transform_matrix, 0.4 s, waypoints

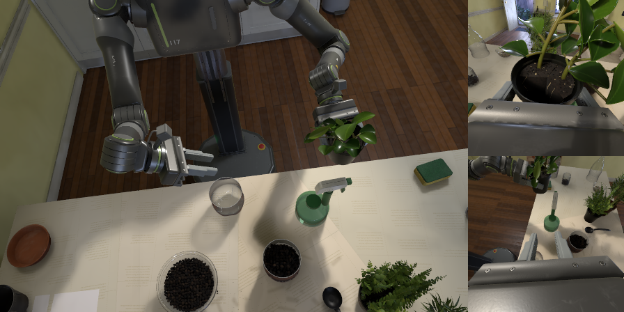R 614 30 387, -9 79 -61, 97 20 11, 32. L 542 388 268, 94 12 -32, 12 -99 0, 92. Camera 1001 141 1052, -52 -6 -85, 8 99 -12
right matrix: -0.209 0.973 -0.095 0.614 0.581 0.201 0.789 0.030 0.787 0.110 -0.608 0.387; gripper: 0.032
left matrix: 0.314 0.121 0.942 0.542 0.038 -0.993 0.115 0.388 0.949 0.000 -0.316 0.268; gripper: 0.092

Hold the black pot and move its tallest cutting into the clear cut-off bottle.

right matrix: -0.360 0.902 -0.237 0.602 0.410 0.381 0.828 0.106 0.838 0.201 -0.507 0.450
left matrix: 0.308 -0.132 0.942 0.545 -0.040 -0.991 -0.125 0.305 0.951 0.001 -0.310 0.317; gripper: 0.090
